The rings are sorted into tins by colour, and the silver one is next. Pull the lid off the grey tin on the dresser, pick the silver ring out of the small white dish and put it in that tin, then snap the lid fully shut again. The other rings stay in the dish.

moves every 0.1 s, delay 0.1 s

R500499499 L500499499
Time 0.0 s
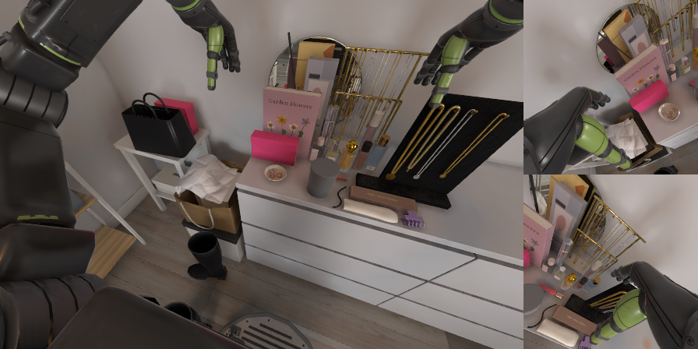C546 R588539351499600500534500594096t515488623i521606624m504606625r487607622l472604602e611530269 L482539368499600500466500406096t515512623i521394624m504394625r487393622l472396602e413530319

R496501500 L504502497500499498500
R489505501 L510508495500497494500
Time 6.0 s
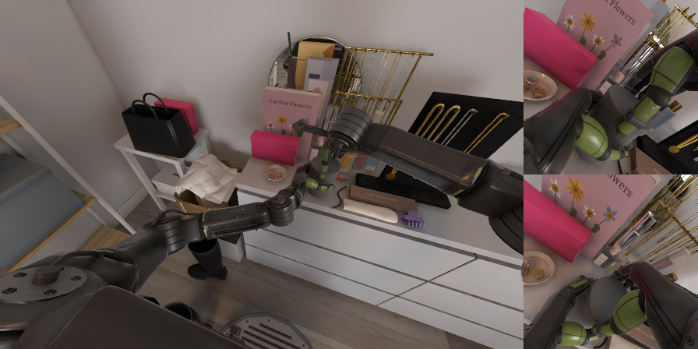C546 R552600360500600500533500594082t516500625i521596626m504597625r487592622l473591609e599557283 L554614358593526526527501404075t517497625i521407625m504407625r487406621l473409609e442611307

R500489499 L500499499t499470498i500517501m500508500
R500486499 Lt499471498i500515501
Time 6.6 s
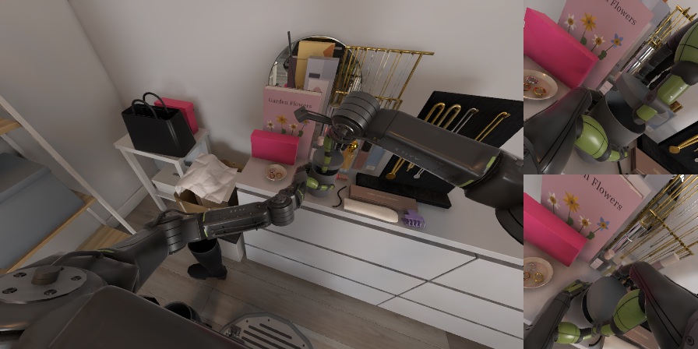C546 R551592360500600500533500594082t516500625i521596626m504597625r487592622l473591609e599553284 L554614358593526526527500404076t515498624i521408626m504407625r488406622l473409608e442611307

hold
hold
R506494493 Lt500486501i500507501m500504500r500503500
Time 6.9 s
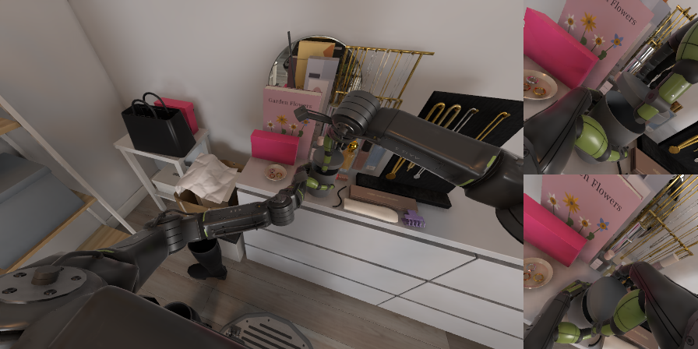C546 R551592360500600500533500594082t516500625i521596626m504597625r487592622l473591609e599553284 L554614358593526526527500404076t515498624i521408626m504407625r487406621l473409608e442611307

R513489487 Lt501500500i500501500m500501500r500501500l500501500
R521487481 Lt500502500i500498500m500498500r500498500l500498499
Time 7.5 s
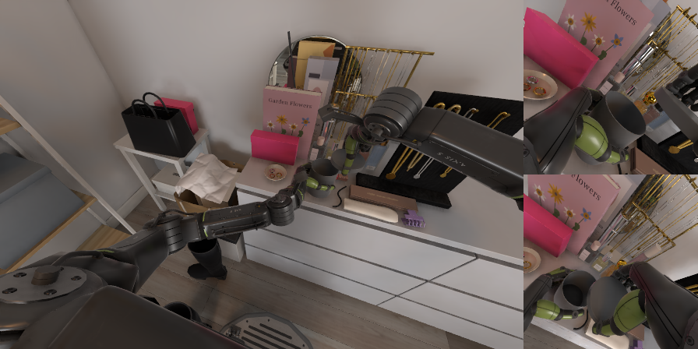C546 R563587350500600501533499594082t516500625i521596626m504597625r487592622l473591609e610551274 L553614358593526526527500404082t515502624i521405626m504405625r487404622l473409609e442611307

R533495478 L483490495t500513498r500490500l500490495
R533496478 L477482493t500509498i500492498e477490503
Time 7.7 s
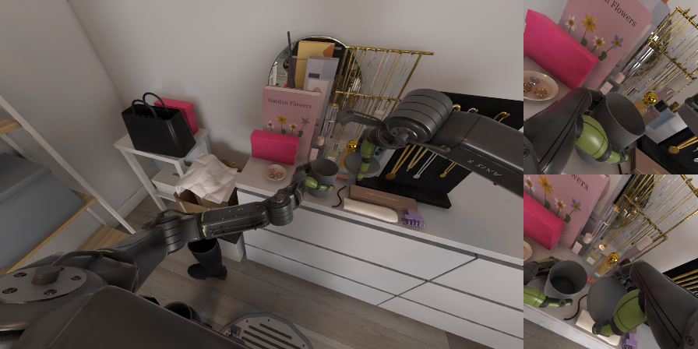C546 R571586345500600501533500594082t516500625i521596626m504597625r487592622l473591609e616551268 L552613358593526526527500404087t515504624i521402626m504402626r487401622l473406607e440611307

R533497478t499547493m501484499 L474474492l499494497e474486505
R534498478 L476468493l498494497e477485506
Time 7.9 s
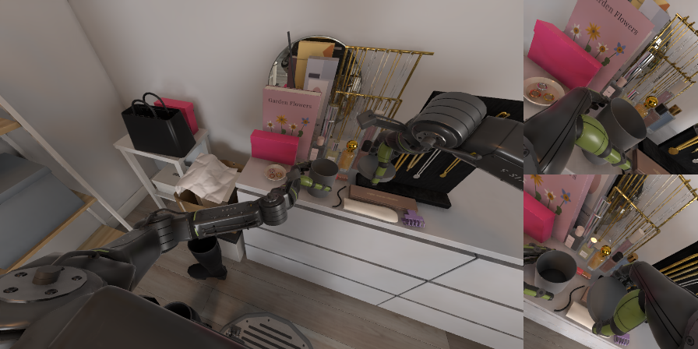C546 R578585340500600501533500594082t516500625i521596626m504597625r487592622l473591609e621551261 L547610357593526526527500404096t515513623i521398625m504395626r487394622l474402605e436609308

R532499479 L480467493e481485507
R526498483 L485472495t500499501
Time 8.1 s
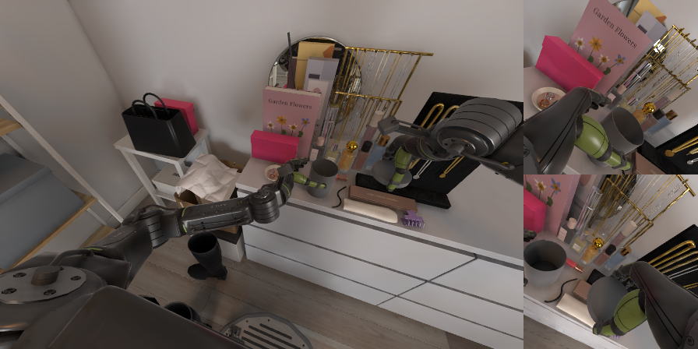C546 R586586336500600501533500594082t514500625i521596626m504597625r487592622l473591609e626551254 L542603355593526526527500404096t515513622i521398626m504394625r487393622l473398604e430606309

R518498489 L491480497
R508499494 L495489499
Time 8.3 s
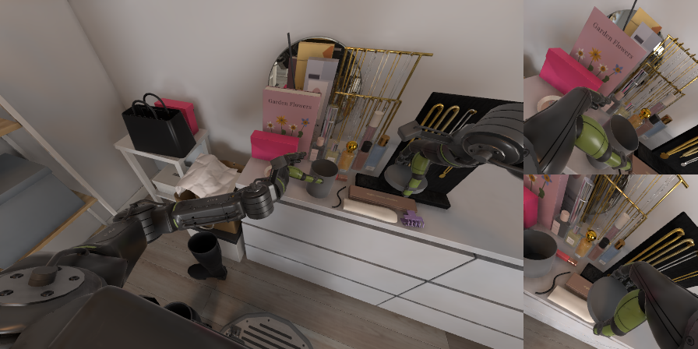C546 R592585332500600501533500594082t514500625i521596626m504597625r487592622l473591609e628552248 L538597354593526526527500404096t515513622i521399626m504394625r487393622l472396602e427603311

hold
hold
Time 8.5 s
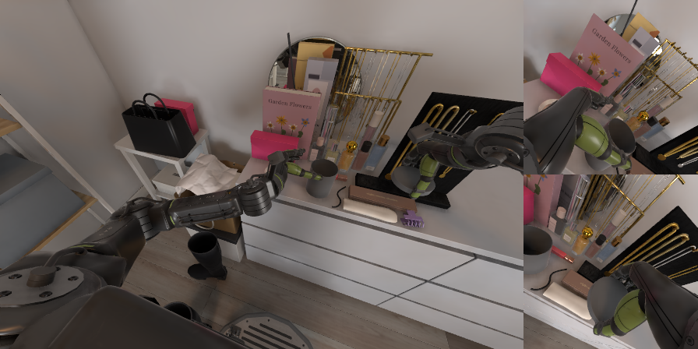C546 R594585331500600500533500594082t514500625i521596626m504597625r487592622l473591609e629552245 L537595354593526526527500404096t515512623i521399626m504394625r487393622l472396602e427602311

R499499500t502547494
hold
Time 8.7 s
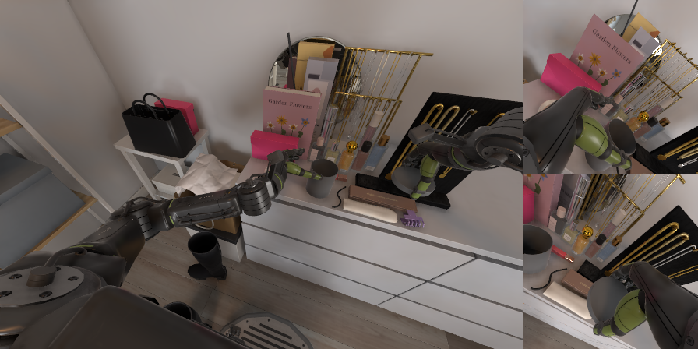C546 R594586330500600500533500594082t514500625i521596626m504597625r487592622l473591609e629552245 L537595354593526526527500404096t515512623i521399626m504394625r487393622l472396602e427602311

hold
L499499499
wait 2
L499499499
hold
Rt503547494
L499499499
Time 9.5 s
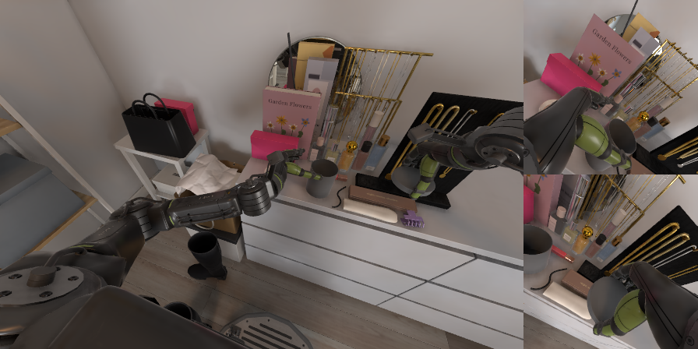C546 R594586331500600500533500594082t514500625i521596626m504597625r487592622l473591609e629552245 L537595354593526526527500404096t515512623i521399626m504394625r487393622l472396602e426602311

Lm500503500
Li498496499m500521497r500516501l501504502
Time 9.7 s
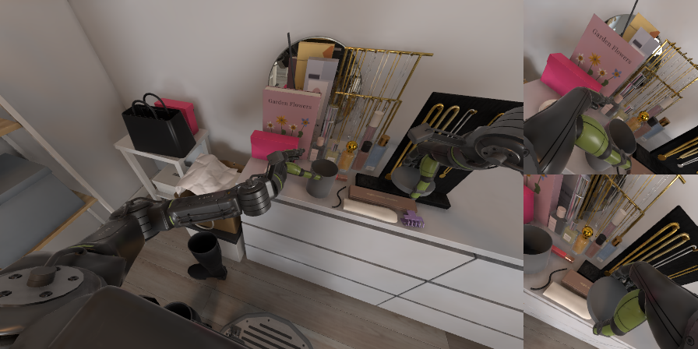C546 R594586331500600500533500594082t515500625i521596626m504597625r487592622l473591609e629552245 L537595354593526526527500404096t515512623i521399626m504394625r487393622l472396602e426602311

Li496496498m501548481r501544493l502527506
Li495496498m502555458r502563465l506558492
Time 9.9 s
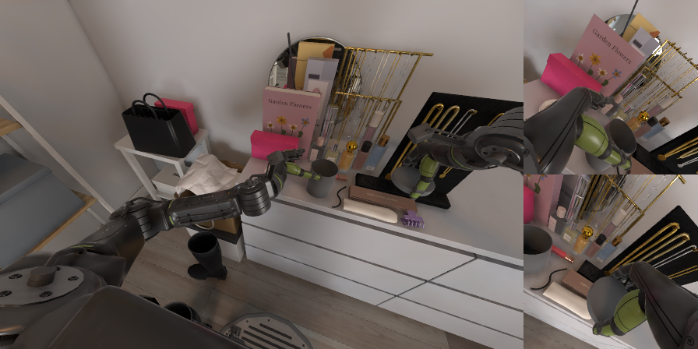C546 R594586331500600500533500594082t515500625i521596626m504597625r487592622l473591609e629552245 L537595354593526526527500404096t515512623i520398625m504400625r487396622l472397603e426602311

Lm502539454r502549448l507560464
Li498499500r502521456l505536453
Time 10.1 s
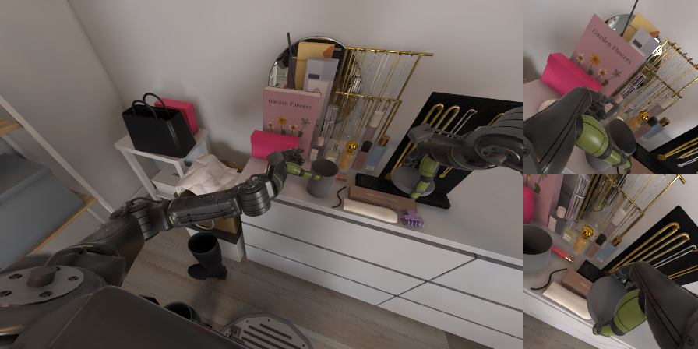C546 R594586331500600500533500594082t515500625i521596626m504597625r487592622l473591609e629552245 L537595354593526526527500404079t515512623i517395624m505441607r488438613l474425608e426602311

Lr501504480l502510467
Lm500501496l500499486
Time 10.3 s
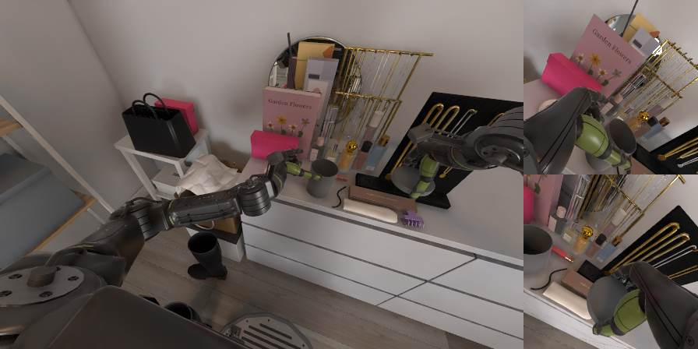C546 R594586331500600500533500594082t515500625i521596626m504597625r487592622l473591609e629552245 L537595354593526526527500404072t515512623i515393623m506456577r490459572l479462568e426602311

Lt500494501i500504501m500500498r500500496l500499495
L497498500502503501500t500486501i500512501
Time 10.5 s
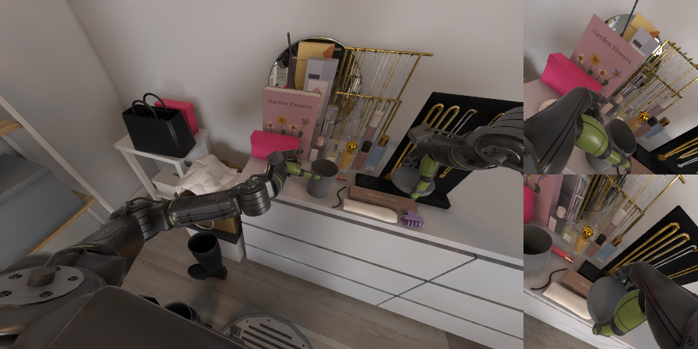C546 R594586331500600500533500594082t515500625i521596626m504597625r487592622l473591609e629552245 L537595354593526526527500404071t515512623i515395624m506457575r490460571l479462562e426602311

L493496501504506504500t500486501i500512501
L490495502505509507500t500488496i500510499
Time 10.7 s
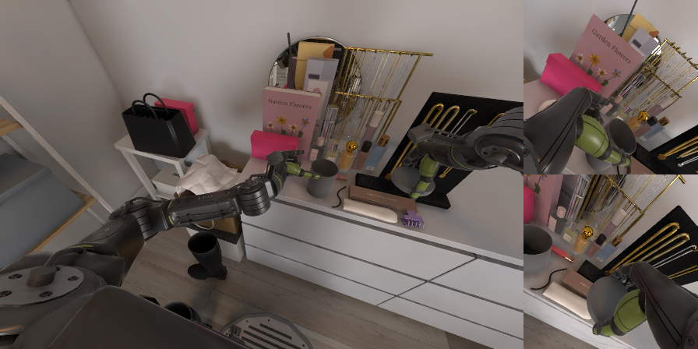C546 R594586331500600500533500594082t515500625i521596626m504597625r487592622l473591609e629552245 L537595354593527525526501403062t515506624i515400626m506456574r490460568l479461560e425602311

L488494504507512509500t500490490i500510490r500500499
L486494505508513510500t500488483i500512483
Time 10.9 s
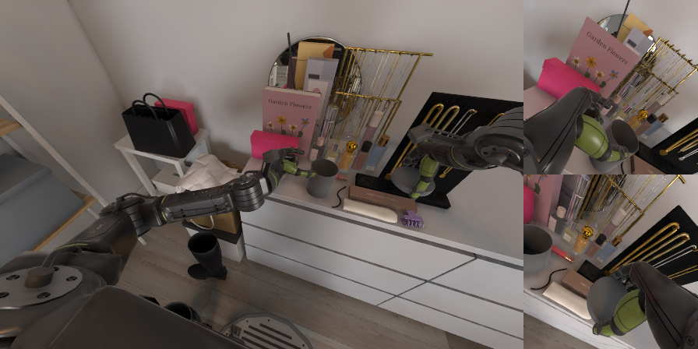C546 R594586331500600500533500594082t515500625i521596626m504597625r487592622l473591609e629552245 L535594354593531520519506402049t515497624i515409625m506456574r490460567l478461559e421598312

L486494506508513510500t501491486i501510484
L487495506507514510500i500502493e478465506
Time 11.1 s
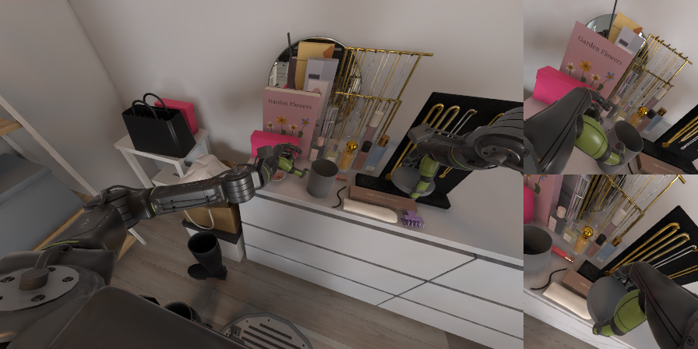C546 R594586331500600500533500594082t515500625i521596626m504597625r487592622l473591609e629552245 L531593355592538511506515401034t516487612i516420613m506456574r490460566l478461559e413589314

L488496506507514510500t500499499i500500501e481464506
L487496507508513510500t500495499i500505499m500500498r500500498l501500499e484467504
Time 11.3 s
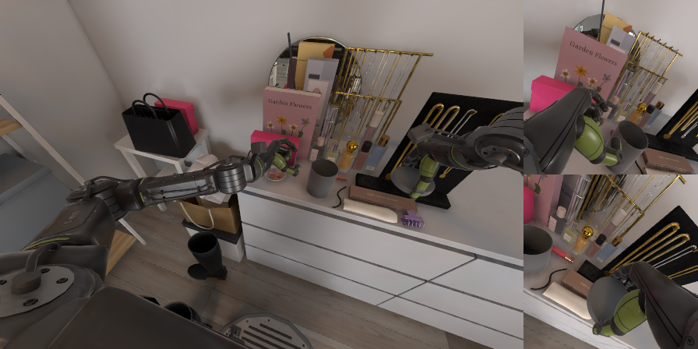C546 R594586331500600500533500594082t515500625i521596626m504597625r487592622l473591609e629552245 L529593357589545504494520402031t516484607i516421609m506456574r490460566l478461559e409581315

L488497507508513510500t499499500i500502499m501500500r500501500l501500500e487467504
R499498499 L489497507508514510500t500495499i501505498m500500499r500500498l500500499e491461506
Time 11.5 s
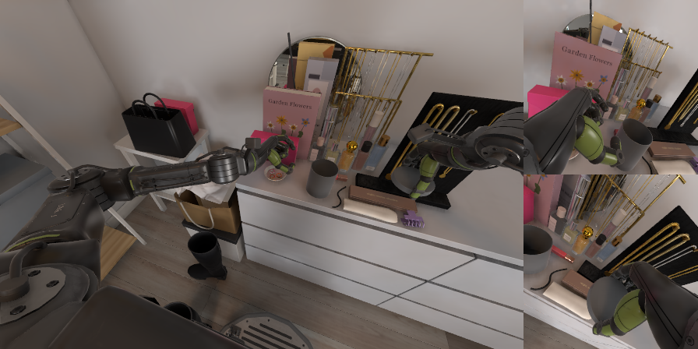C546 R594586331500600500533500594082t515500625i521596626m504597625r487592622l473591609e629552245 L527593358587549500486524404030t516484608i516422610m506456574r490460566l479461559e407578315

L489498507508514510500t500502500i500498499m500500501r500500501l500500501e494459506
L489499507507513510500
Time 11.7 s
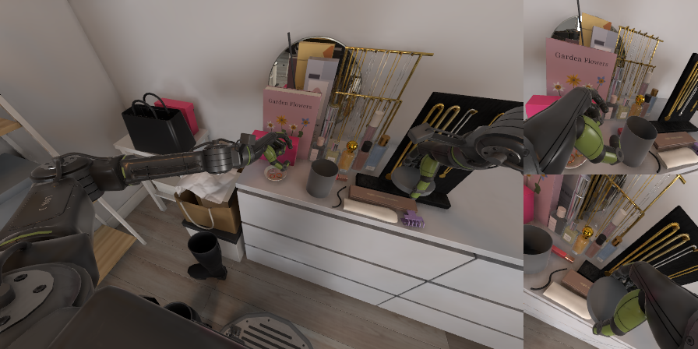C546 R594585331500600500533500594082t515500625i521596626m504597625r487592622l473591609e629552245 L524593359583556494474528408027t516482607i516424609m507456573r490460566l479461559e405569317

L490500507507513510500
L492499507508512509500
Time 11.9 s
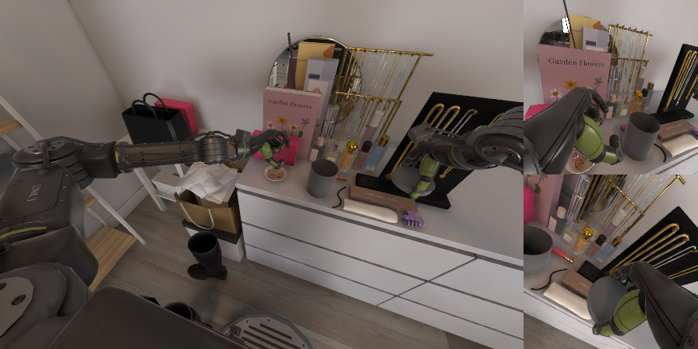C546 R594585331500600500533500594082t515500625i521596626m504597625r487592622l473591609e629552245 L522593361577562489463531413027t516482607i516424608m506456574r490460566l479461559e405560318

Rt503547494m500484500r500493500 L493500507507511509500
L493502507507511509500
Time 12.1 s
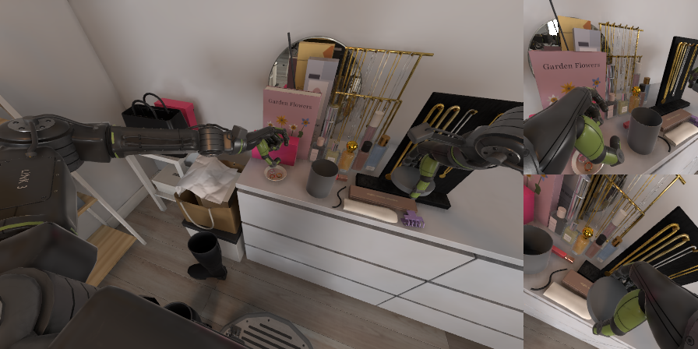C546 R594585331500600500533500594082t515500625i521596626m504597625r487592622l473591609e629552245 L520594362572568486453533419029t516484607i516423608m506456574r490460566l479461560e407549319

L491502508508512510500
L492503508508513511500e526465504
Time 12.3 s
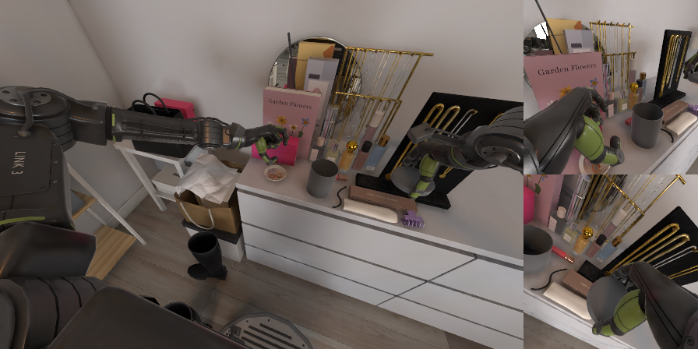C546 R594585331500600500533500594082t516499625i521596626m504597625r487591622l473591609e629552245 L518594364566573484444534425029t516484607i516423608m506456574r490460566l479461560e411538321

L492504508508513511500e522478504
L493506507507513510500e520488505
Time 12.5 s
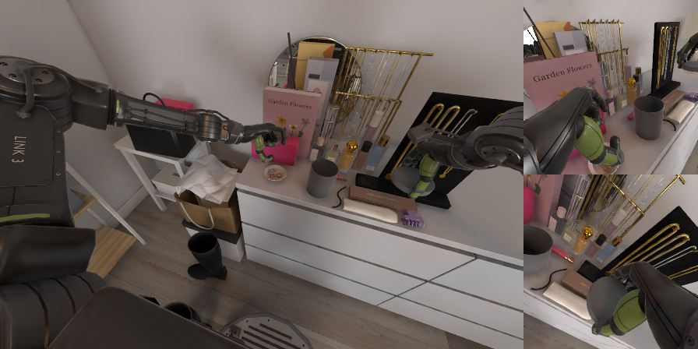C546 R594585331500600500533500594082t516499625i521596626m504597625r487591622l473591609e629552245 L515595366559579483434534433029t516484607i516423608m506456574r490460566l479461560e417530322

L494506507508513510500e517493505
L495507507508513511500e516498506
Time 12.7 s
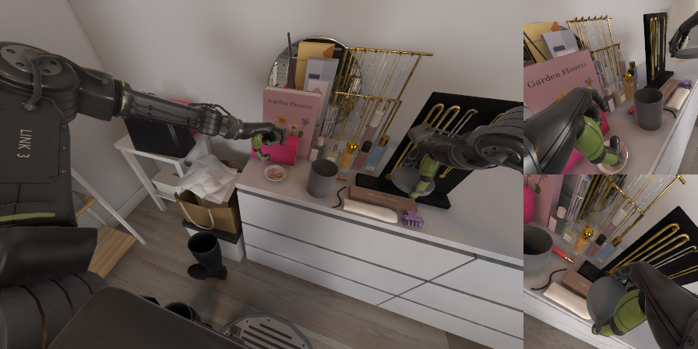C546 R594585331500600500533500594082t516499625i521596626m504597625r487591622l473591609e629552245 L513597368551584482425532442029t516484607i516423608m506456574r490460566l479461560e421527322

L496507507508513511500e515502507
L497508507508513510500e514505507
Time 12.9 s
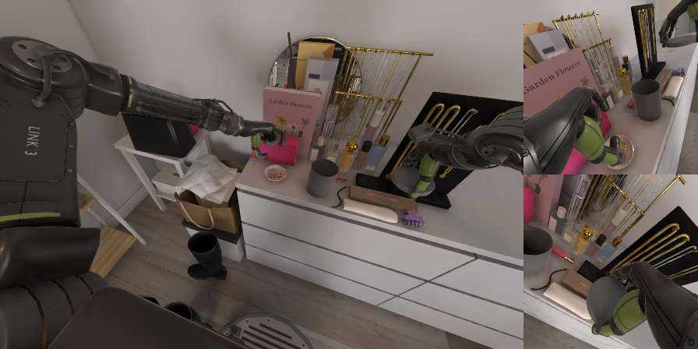C546 R594585330500600500533500594082t516499625i521596626m504597625r487591622l473591609e629552245 L512599370542589482418529452029t516484607i516423608m506456574r490460566l479461560e424526323

Rt500547494m500484499r501493500 L498509506508514510500e514506507
L498509506508513510500e513508507
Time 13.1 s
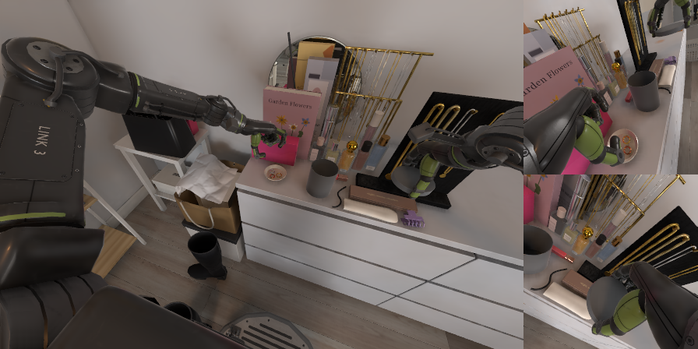C546 R594585330500600500533500594082t516499625i521596626m504597625r487591622l473591609e629552245 L511601372533593484411525462029t516484607i516423608m506456574r490460566l479461560e427527325

L499509506508513510500e513509507
L499510505508513510500e513510507
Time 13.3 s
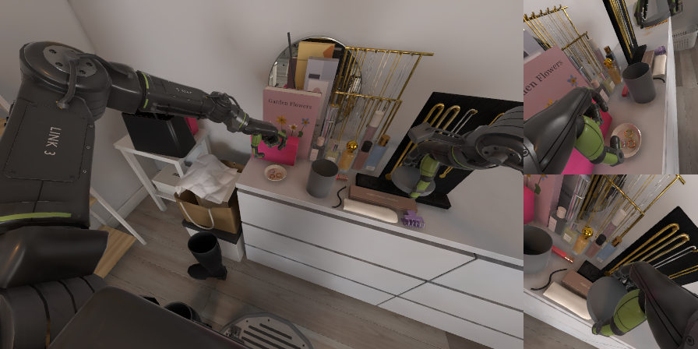C546 R594585330500600500533500594082t516499625i521596626m503597625r487591622l473591609e629552245 L510603373524596487406520473029t516484607i516423608m506456574r490460566l479461560e429528326

L500510504508513510500e513511507
L501511504508513510500e515513508
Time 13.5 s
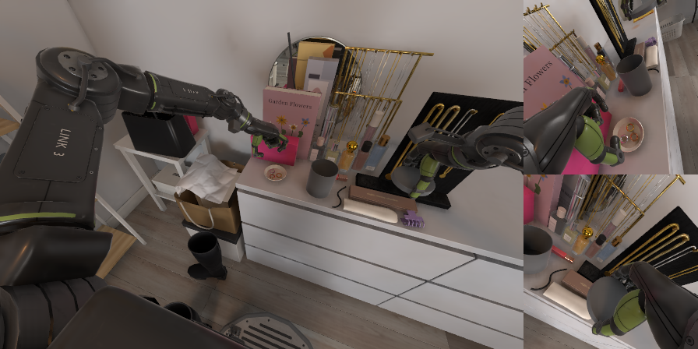C546 R594585330500600500533500594082t516499625i520596626m503597625r487591622l473591609e629552245 L510606375516598490402514484029t516484607i516423608m506456574r490460566l479461560e432531328

L502512504508513510500e515513507
L502512504508513510500e514514506
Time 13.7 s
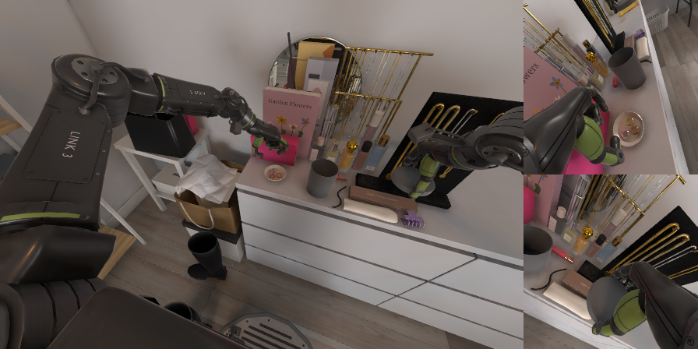C546 R594585330500600500533500594082t516499625i520596626m503597625r487591622l473591609e629552245 L510608376507600495400507494029t516484607i516423608m506456574r490460566l479461560e435533329

L502511503508513510500e515513506
L502511503507511508500e513513505
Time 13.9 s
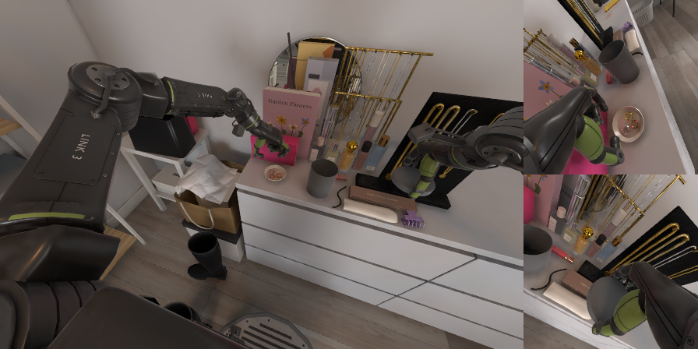C546 R594585330500600500533500594082t516499625i520596626m503597625r487591622l473591609e629552245 L510611377500600501400500505029t516484607i516423608m506456574r490460566l479461560e438536330

Rt499547494i500473500 L503512503504506504500e510513504
L502511503e508513504
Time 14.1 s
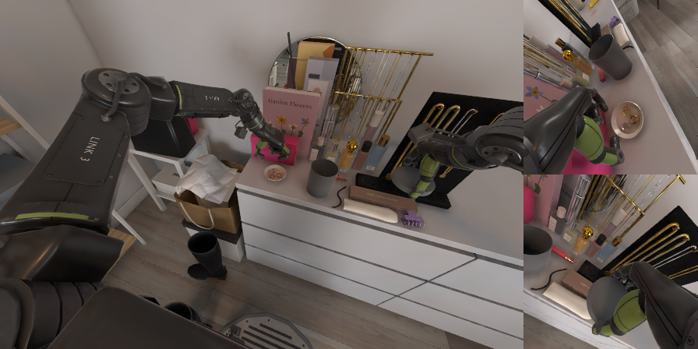C546 R594585330500600500533500594082t516499625i520596626m503597625r487591622l473591609e629552245 L510614378494600506401493513029t516484607i516423608m506456574r490460566l479461560e440538331

L501508502
L500504501
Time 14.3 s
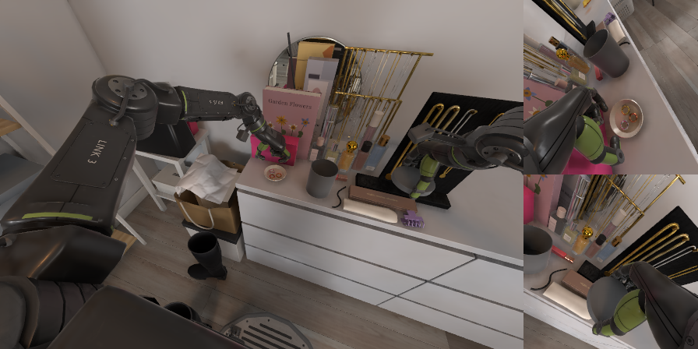C546 R594585330500600500533500594082t515499625i521596626m503597625r487591622l473591609e629552245 L511617379492599507401491515029t516484607i516423608m506456574r490460566l479461560e442541332

L500501500
hold
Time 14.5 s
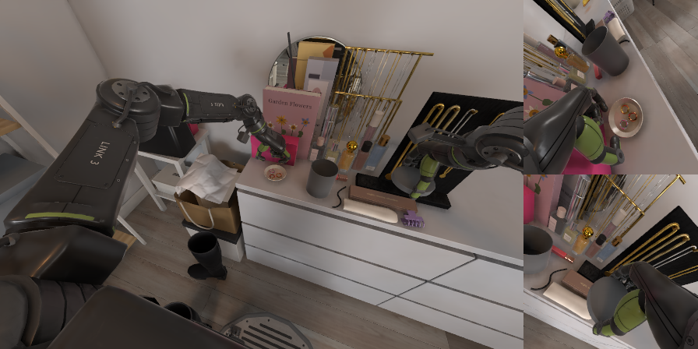C546 R594585330500600500533500594082t515499625i521596626m503597625r487591622l473591609e629552245 L511618380493599507401492515029t516484607i516423608m506456574r490460566l479461560e442542332

hold
hold
L497508499501502500500
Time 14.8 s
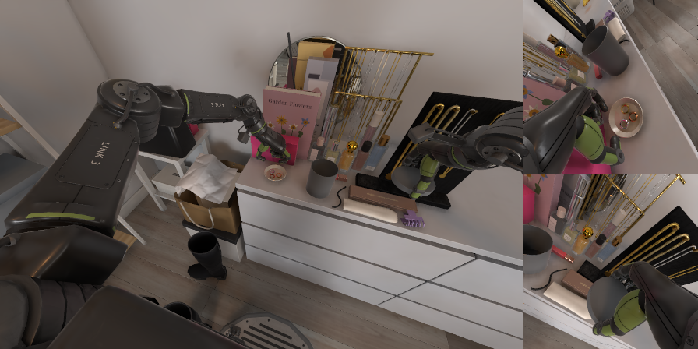C546 R594585330500600500533500594082t515499625i521596626m503597625r487591622l473591609e629552245 L511618380493599507401492515029t516484607i516423608m506456574r490460566l479461560e442542332

L495517499501503500500
L494522500501503500500
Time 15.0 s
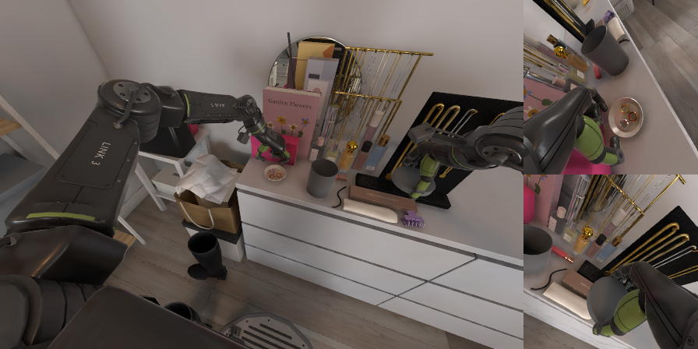C546 R594585330500600500533500594082t515499625i521596626m503597625r487591622l473591609e629552245 L511620380493599508402492516029t516484607i516423608m506456574r490460566l479461560e442543332

L496522500502504500500
L498516499
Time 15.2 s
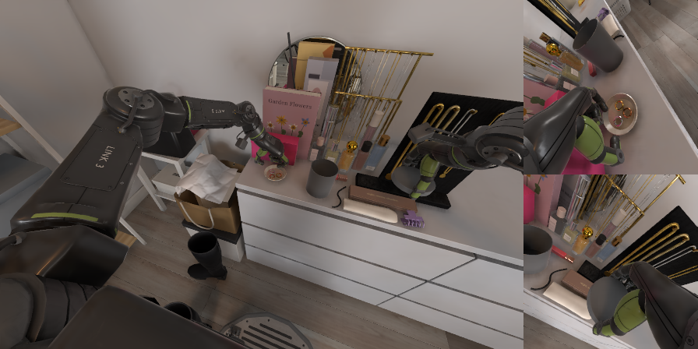C546 R594585330500600500533500594082t515499625i521596626m503597625r487591622l473591609e629552245 L509625380493599509402491518029t516484607i516423608m506456574r490460566l479461560e442546333

L499509499501502500500
L499503499
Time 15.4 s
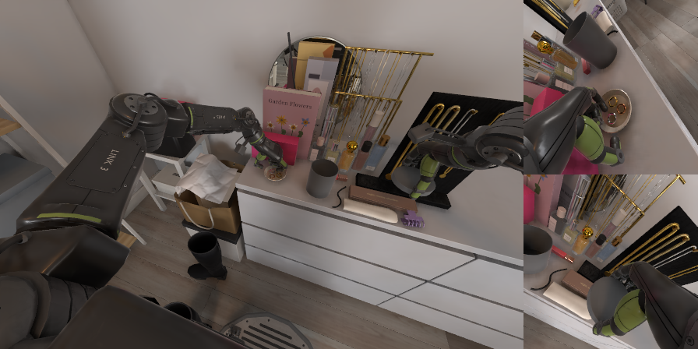C546 R594585330500600500533500594082t515499625i521596626m503597625r487591622l473591609e629552245 L509629380493599510402491520029t516484607i516423608m506456574r490460566l479461560e443549333

hold
L499500499
